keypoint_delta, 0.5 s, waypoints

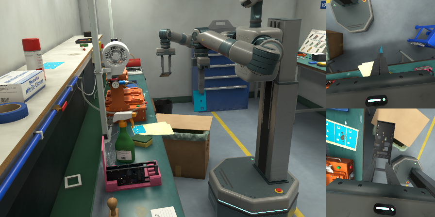R 8 446 2054, 0 100 -4, 99 1 12, 35. L 169 393 1357, 0 100 -1, 12 -1 -99, 0. Base. Camera 632, -1 33 94, 100 3 0

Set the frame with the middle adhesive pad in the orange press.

R505479489506474400520474401 L441490603501500496500500505 B500500500
